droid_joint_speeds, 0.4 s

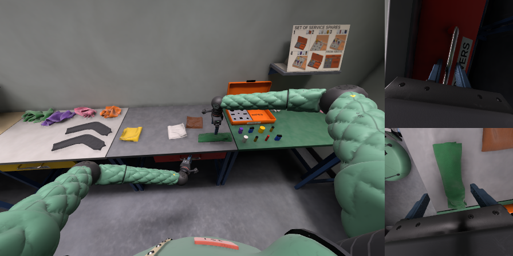R joints 86 43 -108 97 84 -69 -34, 795 -226 931, 0 0 -100, 100 -2 0, 100. L joints 49 26 -109 92 -42 -58 31, 702 -42 696, 89 -36 -29, -31 1 -95, 31. Torso joints 817. Base. Head -5 44. Camera 147 -9 1579, 71 -6 -70, -9 -100 0

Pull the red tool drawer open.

[0.00, 0.00, 0.00, 0.00, 0.00, 0.00, 0.00, 0.10, 0.00, 0.00, 0.00, 0.00, -0.01, 0.01, 0.02, 0.78, 0.001, 0.000, 0.000, 0.000, 0.00, 0.00]
